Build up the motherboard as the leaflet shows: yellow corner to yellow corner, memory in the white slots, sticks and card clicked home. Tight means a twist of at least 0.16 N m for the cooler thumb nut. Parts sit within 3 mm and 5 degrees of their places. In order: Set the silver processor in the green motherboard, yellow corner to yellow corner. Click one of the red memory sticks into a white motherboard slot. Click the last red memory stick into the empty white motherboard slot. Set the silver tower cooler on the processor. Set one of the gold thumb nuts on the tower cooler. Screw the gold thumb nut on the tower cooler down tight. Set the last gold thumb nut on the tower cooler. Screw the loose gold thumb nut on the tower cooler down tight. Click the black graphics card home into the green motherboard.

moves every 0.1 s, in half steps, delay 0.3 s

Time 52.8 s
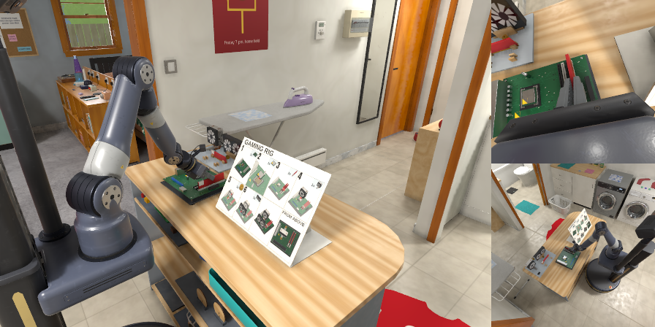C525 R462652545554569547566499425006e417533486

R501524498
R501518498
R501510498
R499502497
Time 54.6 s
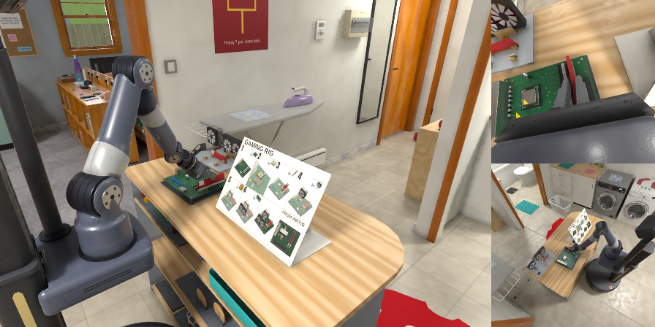C525 R462651545554570547566499425013e417532485

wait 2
R500492500
R499478497
R496456490500504500500
R491442479500508500500
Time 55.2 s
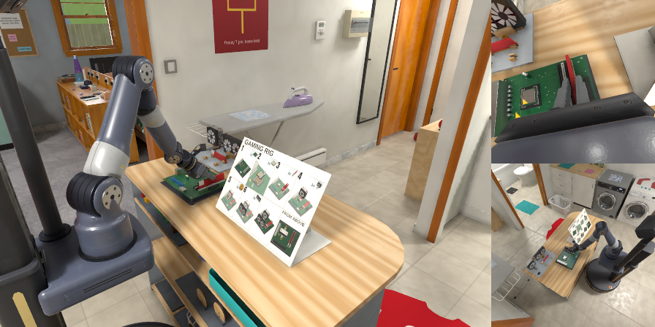C525 R462651545554570547566499425013e417532485

R484442459500518500500
R477452439500528500500
R474466436500530500500
R479482444500526500500
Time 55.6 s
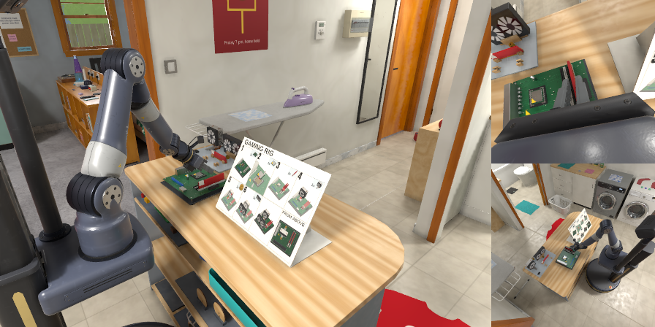C525 R461640542556570544562500422013e413527478

R488504467500516500500
R495520485
hold
R501508498
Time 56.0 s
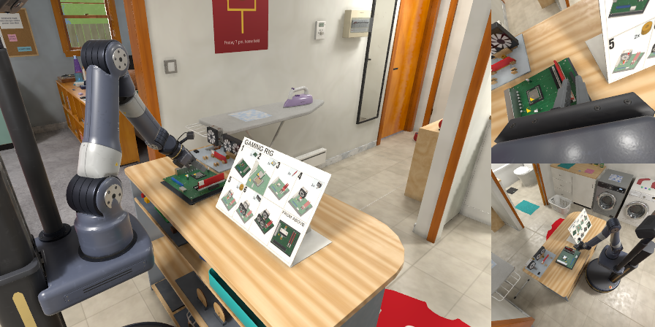C525 R456634529563570533546500411013e406521467

hold
hold
hold
B499498502
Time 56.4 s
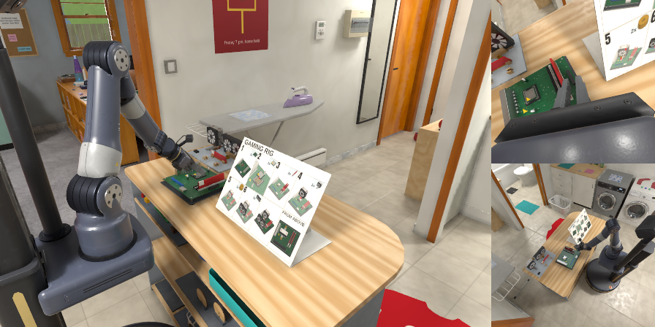C525 R456636529564570532545500411013e406521469

B497495505
B495490509
B493486512
B491482516
B490479520
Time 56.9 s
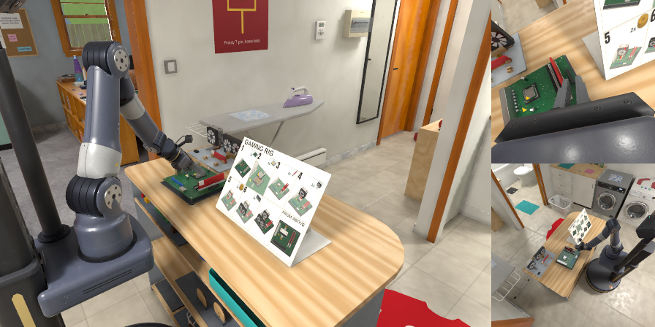C525 R455636528564570533546500411013e406522468

B488475523
B486471527
B484468530
B483465533
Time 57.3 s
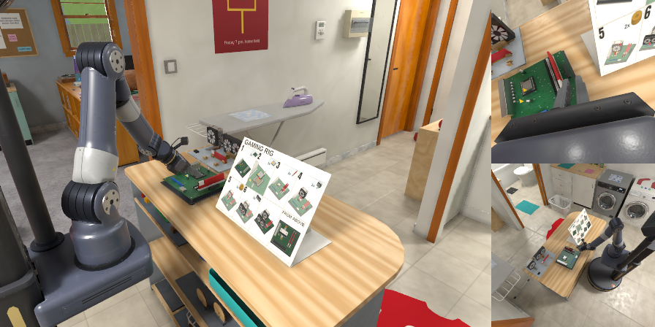C525 R452636523562570535550500413013e405522461

B481461536
B480457540
B479454542
B477451545
